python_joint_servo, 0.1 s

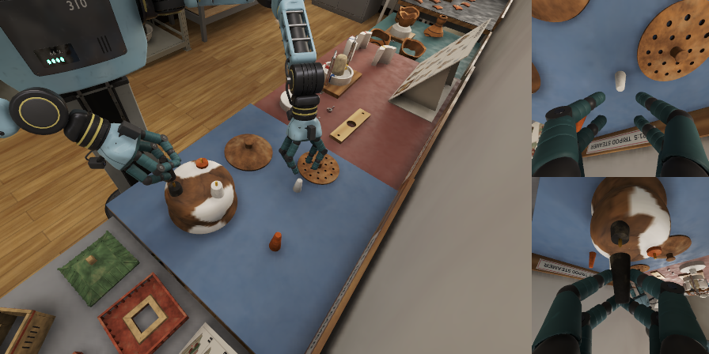R joints 98 41 -103 127 -119 41 131, 430 37 998, 36 62 -69, -86 50 0, 15, tips 19 -15 129, 19 17 131, -19 4 126, -19 -4 126. L joints 108 68 -124 99 -90 50 100, 544 340 906, 35 -13 -93, 34 94 0, 39, tips 19 28 131, 19 -27 131, -19 -27 131, -19 27 131. Torso joints 692. Camera 795 -44 1436, -42 42 -81, 62 78 8
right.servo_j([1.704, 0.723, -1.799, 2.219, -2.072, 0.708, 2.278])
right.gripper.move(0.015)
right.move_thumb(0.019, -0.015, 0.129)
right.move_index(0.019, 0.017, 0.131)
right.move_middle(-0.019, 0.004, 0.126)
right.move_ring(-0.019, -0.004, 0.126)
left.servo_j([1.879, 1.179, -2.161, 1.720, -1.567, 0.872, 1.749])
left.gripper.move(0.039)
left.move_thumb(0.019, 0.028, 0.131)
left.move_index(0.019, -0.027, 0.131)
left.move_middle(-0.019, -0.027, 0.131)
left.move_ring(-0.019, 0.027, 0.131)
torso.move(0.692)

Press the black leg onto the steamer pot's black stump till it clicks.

right.servo_j([1.681, 0.721, -1.809, 2.190, -2.047, 0.670, 2.244])
right.gripper.move(0.000)
right.move_thumb(0.019, 0.020, 0.107)
right.move_index(0.019, -0.034, 0.083)
right.move_middle(-0.019, -0.032, 0.090)
right.move_ring(-0.019, 0.032, 0.090)
left.move_index(0.019, -0.028, 0.131)
left.move_middle(-0.019, -0.028, 0.131)
left.move_ring(-0.019, 0.028, 0.131)
